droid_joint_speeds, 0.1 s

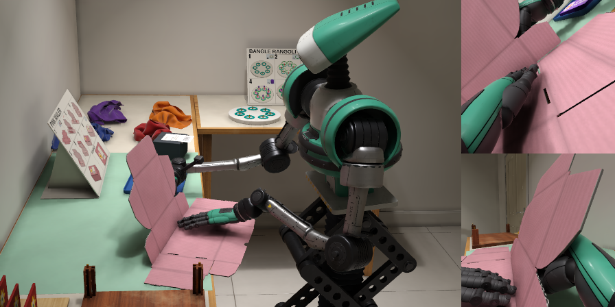R joints 17 25 -7 79 112 -65 -54, 500 -135 857, -3 84 -54, 70 41 59, 0, tips 13 44 119, 21 45 124, 4 48 124, -12 51 122, -28 53 110. L joints 9 16 -59 111 -26 -58 48, 371 -80 765, 27 -11 -96, -89 36 -29, 29, tips 55 -104 74, 27 -143 97, 5 -153 102, -18 -145 98, -40 -123 85. Torso joints 268. Base. Camera 627 1631 1688, -17 -92 -35, -99 17 3

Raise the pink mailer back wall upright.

[-0.01, 0.03, -0.01, 0.08, 0.02, -0.22, -0.21, 1.00, -0.011, -0.058, 0.047, -0.002, 0.035, 0.022, -0.004, 0.015, 0.010, 0.000, 0.000, 0.000, 0.000, 0.000, 0.000, 0.01, 0.00, 0.00, -0.01, 0.01, 0.00, 0.00, 0.70, 0.000, 0.000, 0.000, 0.000, 0.000, 0.000, 0.000, 0.000, 0.000, 0.000, 0.000, 0.000, 0.000, 0.000, 0.000, 0.000, 0.000, 0.000, 0.00]
